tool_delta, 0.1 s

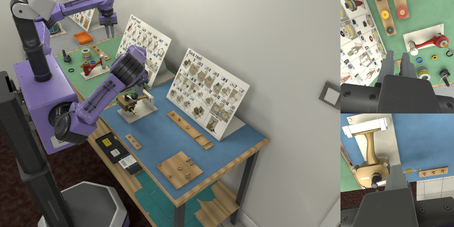R -147 877 1123, 0 100 1, 61 1 -79, 0. L -337 787 1535, 0 100 0, -98 0 -19, 15. Base. Camera 1043, 0 67 74, 100 0 0

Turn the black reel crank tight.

R492503500500500500500 L501500499500500500500 B500500500
